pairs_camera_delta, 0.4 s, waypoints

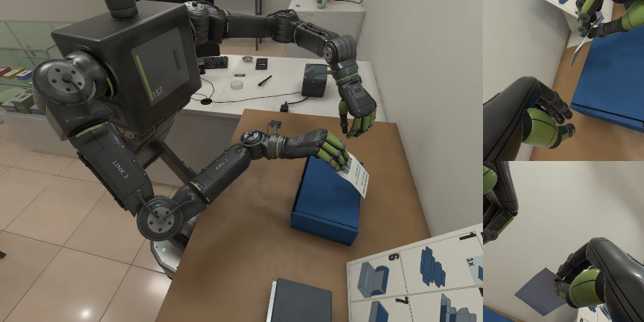R 243 -5 580, 85 53 7, 39 -51 -77, 0, tips 15 41 123, 21 53 125, 4 51 125, -13 47 121, -27 50 110. L 310 -85 694, 12 70 70, -40 -61 68, 6, tips 15 -36 125, 21 -57 125, 4 -57 125, -12 -58 122, -28 -60 109. Base. Camera 609, -6 -69 -72

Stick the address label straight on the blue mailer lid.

R: position x=-9 y=+15 z=+21 thumb thumb_x=+0 thumb_y=+8 thumb_z=-3 index index_x=+0 index_y=-5 index_z=-2 middle middle_x=+0 middle_y=-4 middle_z=-2 ring ring_x=+0 ring_y=+0 ring_z=+0 little little_x=+0 little_y=+0 little_z=+0 | L: position x=+0 y=+0 z=+0 grip=-1 thumb thumb_x=+0 thumb_y=+0 thumb_z=+0 index index_x=+0 index_y=+0 index_z=+0 middle middle_x=+0 middle_y=-1 middle_z=+0 ring ring_x=+0 ring_y=+0 ring_z=+0 little little_x=+0 little_y=+0 little_z=+0 | base forward=+0 left=+0 turn_left=+0.0
